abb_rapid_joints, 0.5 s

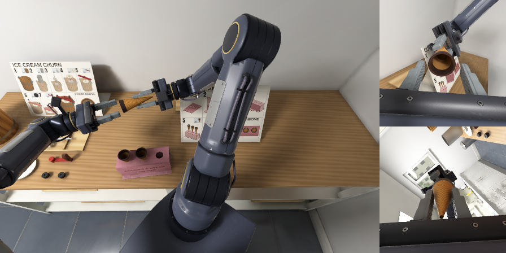R joints 66 20 21 113 66 73 -18, 427 -314 1128, 64 76 -12, -50 29 -82, 30. L joints -17 73 15 57 58 78 69, 468 -239 1130, -50 -87 0, -86 50 9, 59. Torso joints 590. Base. Head -55 55. Camera 15 -61 1593, 33 -47 -82, -82 -57 0
T_ROB_R: MoveAbsJ [66.4,19.7,20.5,113.4,65.8,73.5,-18.5], vmax, fine, tool0;
T_ROB_R: g_MoveTo 29.9;
T_ROB_L: MoveAbsJ [-16.9,73.1,15.3,56.6,58.3,78.5,69.1], vmax, fine, tool0;
T_ROB_L: g_MoveTo 59.4;
Set_torso [589.7];
Set_base [0.0,0.0,0.0];
Set_head [-55.0,54.6];

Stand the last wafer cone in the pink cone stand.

T_ROB_R: MoveAbsJ [64.7,20.4,21.4,114.1,67.1,71.5,-19.1], vmax, fine, tool0;
T_ROB_R: g_MoveTo 28.9;
T_ROB_L: MoveAbsJ [-17.8,74.0,16.0,56.7,58.8,77.0,67.5], vmax, fine, tool0;
Set_base [0.0,-0.1,0.0];
Set_head [-54.9,54.7];
